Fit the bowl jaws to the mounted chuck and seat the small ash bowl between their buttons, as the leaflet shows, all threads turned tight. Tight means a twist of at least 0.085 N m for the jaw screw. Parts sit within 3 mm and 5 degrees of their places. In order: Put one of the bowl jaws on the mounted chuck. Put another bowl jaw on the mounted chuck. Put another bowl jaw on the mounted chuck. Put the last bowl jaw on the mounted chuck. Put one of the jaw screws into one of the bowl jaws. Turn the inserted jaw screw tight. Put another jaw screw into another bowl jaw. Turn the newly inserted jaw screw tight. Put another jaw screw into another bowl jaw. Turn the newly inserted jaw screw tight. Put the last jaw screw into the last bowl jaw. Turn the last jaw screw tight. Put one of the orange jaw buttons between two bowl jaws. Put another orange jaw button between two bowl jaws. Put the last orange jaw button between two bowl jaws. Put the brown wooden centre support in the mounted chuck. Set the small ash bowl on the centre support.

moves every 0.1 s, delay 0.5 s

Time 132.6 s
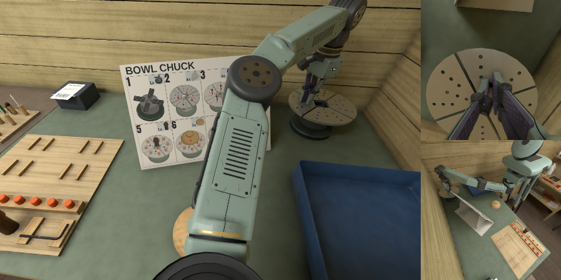C545 R579586389500600500483500599005e514544330 E498545

R500503501500560500500
R500503501500561500500
R501503501500561500500
R501503501499559500500
R501503501499559500500
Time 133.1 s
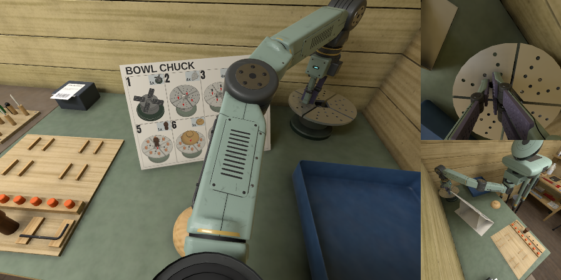C545 R579586389500600500581500559005e514545330 E498545

R501503501500560500500
R501503500500560500500
R501503500500561500500
R501503500499560500500
R501503500499561500500
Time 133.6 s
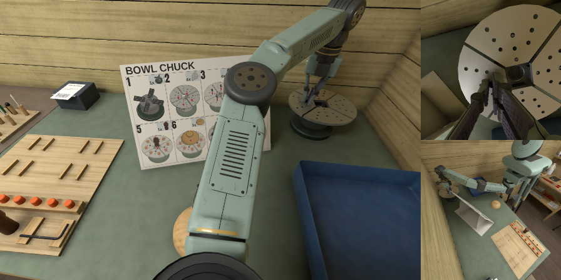C545 R579586390500600500589500454005e515547331 E498545

R501503500499560500500
R501503499500560500500
R501502499500560500500
R501502499499560500500
R500502499499560500500
